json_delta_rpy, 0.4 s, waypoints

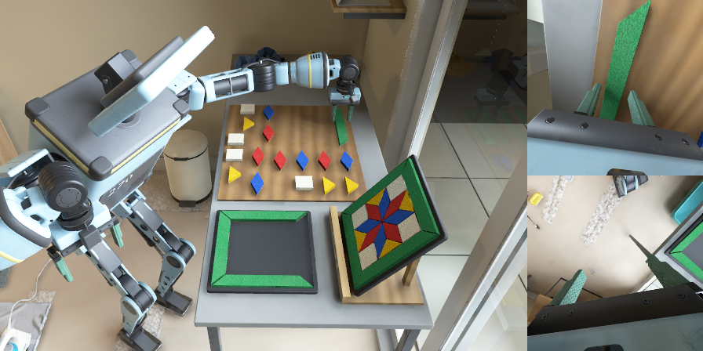R 332 -317 251, 0 0 -100, 20 98 0, 110. L 476 726 50, 0 0 -100, -87 -50 0, 49. Base. Camera 927 -615 988, -38 64 -67, 86 51 0

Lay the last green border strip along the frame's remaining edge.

{"right": {"position": {"x": 0.1, "y": 0.0, "z": 0.0}}, "left": {"position": {"x": 0.7, "y": 0.6, "z": -19.0}, "rotation": {"roll": 0.1, "pitch": 0.0, "yaw": 0.0}}, "base": {"forward": -0.2, "left": 0.1, "turn_left": 0.0}}
